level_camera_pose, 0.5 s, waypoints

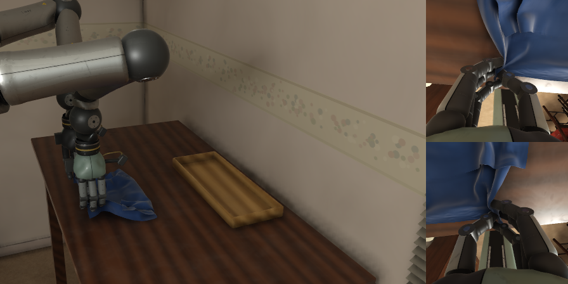R -294 602 1060, 1 100 -1, 39 -1 -92, 0, tips 0 -7 146, 23 -2 144, 0 10 148, -23 -6 144. L -380 601 1238, 1 100 0, 47 0 -88, 0, tips 0 8 145, 23 2 144, 0 -9 148, -23 6 143. Base. Camera 649, 1 37 93, 100 -4 0
R427651515501600499539499408000t500500500i500500500m500500500r500500500 L405650559501600500547500412000t500500500i500500500m500500500r500500500 B500500500

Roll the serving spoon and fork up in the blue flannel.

R433639517500600499537499407000t500515493m500488496 L410639563500600500548499412000t500488494m500512496
